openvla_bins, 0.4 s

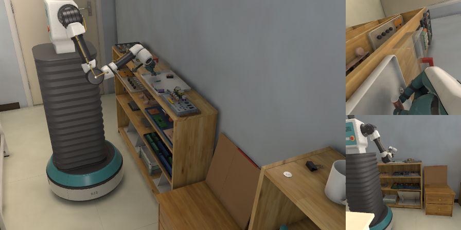R -125 -274 2083, 51 56 66, -47 -46 75, 2, tips 15 35 125, 16 59 126, 6 44 68, -10 41 60, -21 40 54. Base. Camera 1723, 3 -86 -50

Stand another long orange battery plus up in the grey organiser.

157 147 98 125 209 175 0 128 128 128 128 128 128 128 128 128 128 128 128 128 128 128 128 128 128
